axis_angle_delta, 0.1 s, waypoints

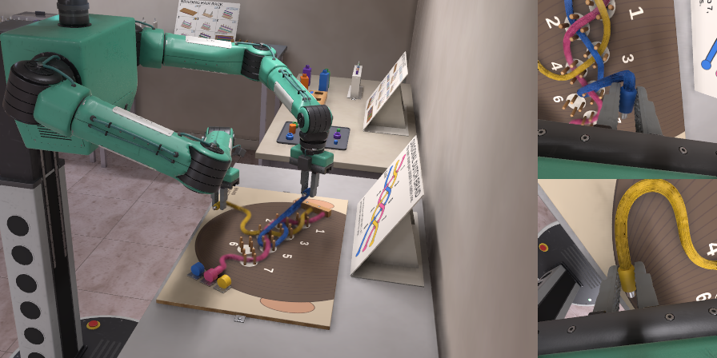R 393 146 52, 1 0 -100, 95 -32 1, 17. L 662 78 165, 0 0 -100, 91 -43 0, 17. Base. Camera 783 -1389 882, -14 89 -42, 98 18 5

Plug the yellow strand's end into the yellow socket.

right position: 0.6 -2.1 2.1; rotation: -0.50 -0.11 0.86 1.1; gripper: 0.0
left position: 0.0 0.1 0.0; rotation: 0.47 -0.52 0.71 0.6; gripper: 0.0
base: 0.0 0.0 -0.1
